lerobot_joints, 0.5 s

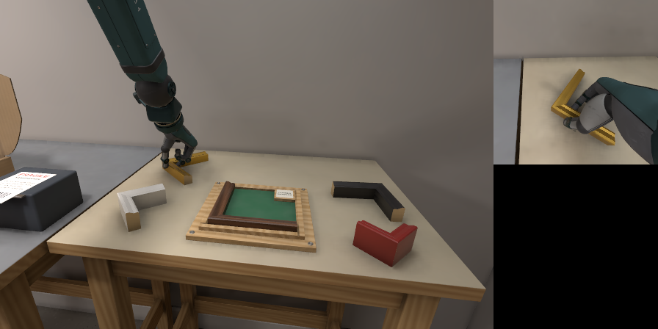R joints -5 59 88 2 46, 692 93 25, 0 43 -90, 83 -50 -24, 9, tips 16 30 125, 15 65 125, 6 44 70. Torso joints 730. Camera 98 -302 296, 89 28 -36, 31 -95 2
{"j1.pos": -5.2, "j2.pos": 59.4, "j3.pos": 88.3, "j4.pos": 2.2, "j5.pos": 45.8, "grip.pos": 9, "thumb_x.pos": 15.8, "thumb_y.pos": 30.4, "thumb_z.pos": 124.5, "index_x.pos": 15.2, "index_y.pos": 65.0, "index_z.pos": 125.1, "middle_x.pos": 6.4, "middle_y.pos": 43.7, "middle_z.pos": 70.4, "t1.pos": 729.8}

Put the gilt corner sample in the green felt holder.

{"j1.pos": -5.0, "j2.pos": 59.4, "j3.pos": 84.3, "j4.pos": 12.1, "j5.pos": 20.4, "grip.pos": 0, "thumb_x.pos": 15.7, "thumb_y.pos": 34.5, "thumb_z.pos": 123.7, "index_x.pos": 15.6, "index_y.pos": 60.8, "index_z.pos": 124.3, "middle_x.pos": 6.4, "middle_y.pos": 43.6, "middle_z.pos": 68.2, "t1.pos": 729.7}
